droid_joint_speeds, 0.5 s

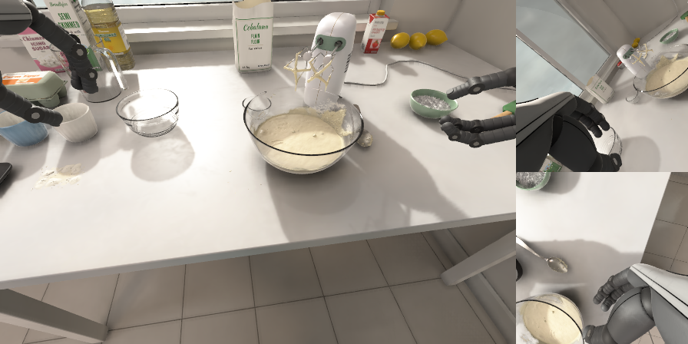R joints 89 88 -39 112 -61 86 -30, 520 -334 174, 47 82 -32, -18 -27 -95, 32, tips 15 23 124, 24 70 125, 6 70 125. L joints 120 58 -56 130 80 -81 43, 530 168 226, 27 -9 -96, -83 48 -28, 36, tips 16 -23 124, 23 -73 125, 6 -74 125. Torso joints 65. Camera 270 -11 359, 67 -9 -74, -14 -99 0

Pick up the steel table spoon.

[-0.08, -0.21, -0.09, -0.22, 0.07, -0.16, 1.07, 0.65, 0.000, -0.003, 0.001, 0.000, 0.004, 0.001, 0.000, 0.000, 0.000, 0.00, -0.11, -0.07, 0.02, 0.03, 0.14, -1.54, 0.54, 0.000, 0.000, 0.000, 0.000, 0.000, 0.000, 0.000, 0.000, 0.000, 0.001]
